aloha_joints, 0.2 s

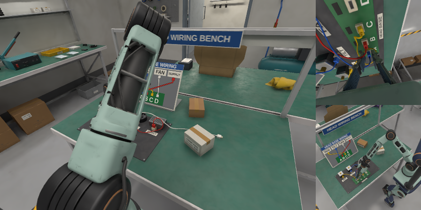R joints -5 51 45 110 -38 15 -22, 381 435 864, -1 48 -87, -100 -1 0, 24. Torso joints 371. Base. Camera -6 -178 1408, 69 46 -56, 51 -86 -8
[-0.092, 0.893, 0.786, 1.921, -0.668, 0.256, -0.384, 0.17, 0.371, 0.000, 0.000, 0.000]

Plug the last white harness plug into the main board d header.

[0.059, 0.832, 0.929, 1.971, -0.658, 0.352, -0.404, 0.17, 0.370, 0.000, 0.000, 0.000]
